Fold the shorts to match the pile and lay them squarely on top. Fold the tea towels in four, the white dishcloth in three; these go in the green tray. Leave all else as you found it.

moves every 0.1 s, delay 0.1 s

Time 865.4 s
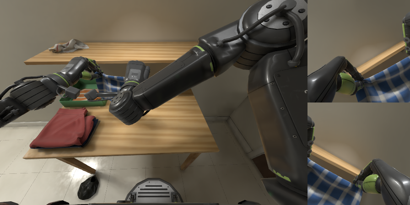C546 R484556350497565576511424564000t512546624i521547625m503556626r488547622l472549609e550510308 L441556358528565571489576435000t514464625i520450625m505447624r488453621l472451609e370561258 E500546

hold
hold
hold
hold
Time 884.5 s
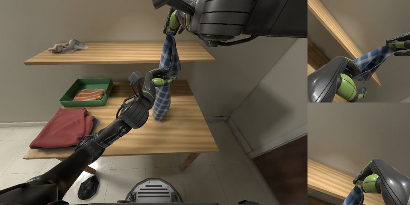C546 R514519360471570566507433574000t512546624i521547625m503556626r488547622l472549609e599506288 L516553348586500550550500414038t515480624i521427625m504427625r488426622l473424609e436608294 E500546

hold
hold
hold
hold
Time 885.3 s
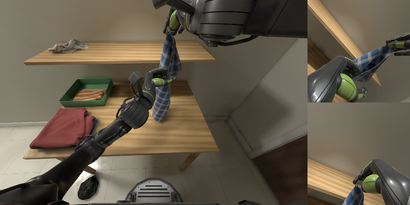C546 R514519360471570566507433574000t512546624i521547625m503556626r488547622l472549609e599506288 L516553348586500550550500414038t515480624i521427625m504427625r488426622l473424609e436608294 E500546

hold
hold
hold
hold
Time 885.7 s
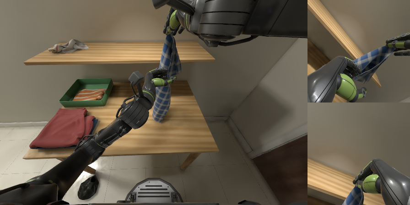C546 R514519360471570566507433574000t512546624i521547625m503556626r488547622l472549609e599506288 L516553348586500550550500414038t515480624i521427625m504427625r488426622l473424609e436608294 E500546

hold
hold
hold
hold
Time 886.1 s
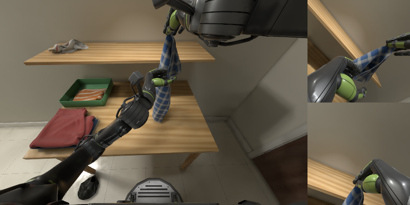C546 R514519360471570566507433574000t512546624i521547625m503556626r488547622l472549609e599506288 L516553348586500550550500414038t515480624i521427625m504427625r488426622l473424609e436608294 E500546

hold
hold
hold
hold
L502500500
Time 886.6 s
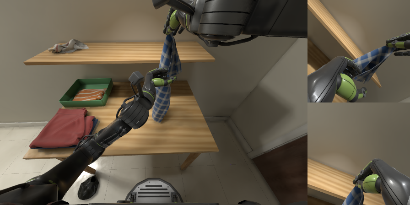C546 R514519360471570566507433574000t512546624i521547625m503556626r488547622l472549609e599506288 L516553348586500550550500414038t515480624i521427625m504427625r488426622l473424609e436608294 E500546

L505500501
L505500501
L505499501
L504499500
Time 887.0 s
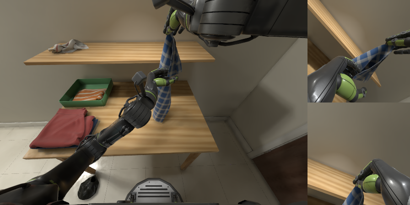C546 R514519360471570566507433574000t512546624i521547625m503556626r488547622l472549609e599506288 L519553349586500550550500414038t515480624i521427625m504427625r488426622l473424609e438608294 E500546

L502499500
hold
hold
hold
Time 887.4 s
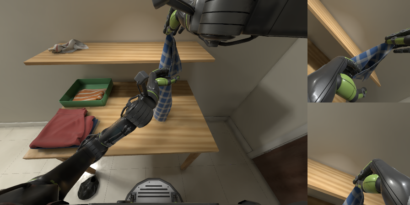C546 R514519360471570566507433574000t512546624i521547625m503556626r488547622l472549609e599506288 L520553349586500550550500414038t515480624i521427625m504427625r488426622l473424609e439608295 E500546

hold
hold
hold
hold
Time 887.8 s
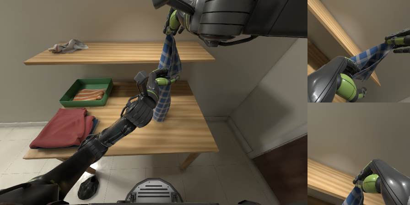C546 R514519360471570566507433574000t512546624i521547625m503556626r488547622l472549609e599506288 L520553349586500550550500414038t515480624i521427625m504427625r488426622l473424609e439608295 E500546

hold
hold
hold
hold
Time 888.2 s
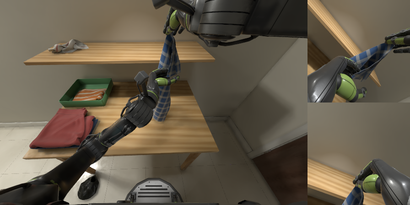C546 R514519360471570566507433574000t512546624i521547625m503556626r488547622l472549609e599506288 L520553349586500550550500414038t515480624i521427625m504427625r488426622l473424609e439608294 E500546

hold
hold
hold
hold
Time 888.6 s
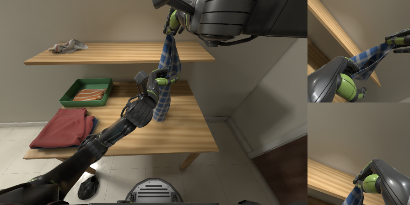C546 R514519360471570566507433574000t512546624i521547625m503556626r488547622l472549609e599506288 L520553349586500550550500414038t515480624i521427625m504427625r488426622l473424609e439608294 E500546

hold
hold
hold
Lt500495500i500505500m500505500r500506500l500504500
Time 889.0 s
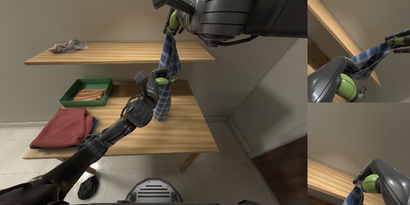C546 R514519360471570566507433574000t512546624i521547625m503556626r488547622l472549609e599506288 L520553349586500550550500414038t515480624i521427625m504427625r488426622l473424609e439608294 E500546

L499500500
L499501501i500505500m500505500r500506500l500504500
L499501501t500496500i500505500m500505500r500506500l500505500
L499501501i500505500m500505500r500506500l500505500
